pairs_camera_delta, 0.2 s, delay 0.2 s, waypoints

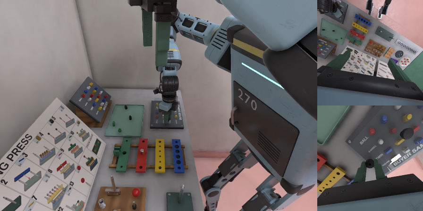R 47 71 892, -2 81 58, 51 -49 71, 23. L -10 -117 350, -3 81 58, 25 57 -78, 110. Base. Camera 632, 2 -81 -58

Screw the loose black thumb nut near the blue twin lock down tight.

R: position x=-2 y=-1 z=+2 rotation rx=-0.7 ry=+43.8 rz=+31.5 grip=-23 | L: position x=+0 y=-1 z=+0 rotation rx=+0.0 ry=+0.1 rz=-0.2 | base forward=+0 left=+0 turn_left=+0.0
